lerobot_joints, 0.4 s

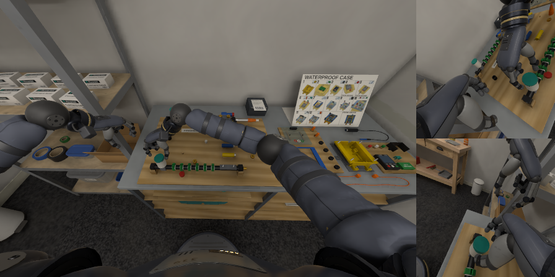R joints 65 -2 -73 76 80 -63 -6, 443 207 147, -25 7 -97, 19 98 2, 36, tips 15 12 125, 15 82 126, 6 44 74, -10 40 66, -21 39 59. L joints 26 75 -22 118 78 -63 4, 476 327 211, 0 0 -100, -87 50 0, 52, tips 15 -13 124, 24 -81 125, 6 -80 125, -10 -40 66, -21 -39 59. Torso joints 784. Base. Head 0 50. Camera 127 0 631, 64 0 -77, 0 -100 0
{"right_j1.pos": 64.6, "right_j2.pos": -1.5, "right_j3.pos": -73.0, "right_j4.pos": 76.0, "right_j5.pos": 79.5, "right_j6.pos": -63.0, "right_j7.pos": -6.0, "right_grip.pos": 37, "right_thumb_x.pos": 14.8, "right_thumb_y.pos": 12.0, "right_thumb_z.pos": 124.5, "right_index_x.pos": 15.0, "right_index_y.pos": 81.7, "right_index_z.pos": 125.6, "right_middle_x.pos": 6.2, "right_middle_y.pos": 43.8, "right_middle_z.pos": 73.9, "right_ring_x.pos": -9.7, "right_ring_y.pos": 40.3, "right_ring_z.pos": 65.9, "right_little_x.pos": -21.0, "right_little_y.pos": 39.3, "right_little_z.pos": 59.2, "left_j1.pos": 26.0, "left_j2.pos": 75.4, "left_j3.pos": -21.6, "left_j4.pos": 118.2, "left_j5.pos": 78.5, "left_j6.pos": -63.4, "left_j7.pos": 3.6, "left_grip.pos": 55, "left_thumb_x.pos": 15.4, "left_thumb_y.pos": -13.0, "left_thumb_z.pos": 124.5, "left_index_x.pos": 23.7, "left_index_y.pos": -80.5, "left_index_z.pos": 125.1, "left_middle_x.pos": 6.3, "left_middle_y.pos": -80.3, "left_middle_z.pos": 125.4, "left_ring_x.pos": -9.7, "left_ring_y.pos": -39.9, "left_ring_z.pos": 65.6, "left_little_x.pos": -21.1, "left_little_y.pos": -39.5, "left_little_z.pos": 59.2, "t1.pos": 784.2, "forward.pos": 0.0, "left.pos": 0.0, "turn_left.pos": 0.0, "pan.pos": -0.2, "tilt.pos": 50.0}

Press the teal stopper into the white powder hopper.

{"right_j1.pos": 65.6, "right_j2.pos": -1.2, "right_j3.pos": -75.7, "right_j4.pos": 79.8, "right_j5.pos": 73.1, "right_j6.pos": -61.5, "right_j7.pos": -2.0, "right_grip.pos": 38, "right_thumb_x.pos": 14.7, "right_thumb_y.pos": 11.9, "right_thumb_z.pos": 124.5, "right_index_x.pos": 15.0, "right_index_y.pos": 81.7, "right_index_z.pos": 125.6, "right_middle_x.pos": 6.2, "right_middle_y.pos": 43.7, "right_middle_z.pos": 73.2, "right_ring_x.pos": -9.7, "right_ring_y.pos": 40.5, "right_ring_z.pos": 66.0, "right_little_x.pos": -20.9, "right_little_y.pos": 39.9, "right_little_z.pos": 58.5, "left_j1.pos": 25.9, "left_j2.pos": 75.5, "left_j3.pos": -21.6, "left_j4.pos": 118.2, "left_j5.pos": 78.5, "left_j6.pos": -63.3, "left_j7.pos": 3.5, "left_grip.pos": 55, "left_thumb_x.pos": 15.3, "left_thumb_y.pos": -12.7, "left_thumb_z.pos": 124.6, "left_index_x.pos": 23.4, "left_index_y.pos": -80.0, "left_index_z.pos": 125.9, "left_middle_x.pos": 5.6, "left_middle_y.pos": -79.7, "left_middle_z.pos": 125.5, "left_ring_x.pos": -9.7, "left_ring_y.pos": -39.9, "left_ring_z.pos": 65.0, "left_little_x.pos": -21.7, "left_little_y.pos": -39.4, "left_little_z.pos": 58.6, "t1.pos": 784.2, "forward.pos": 0.1, "left.pos": 0.0, "turn_left.pos": 0.0, "pan.pos": 0.0, "tilt.pos": 50.0}
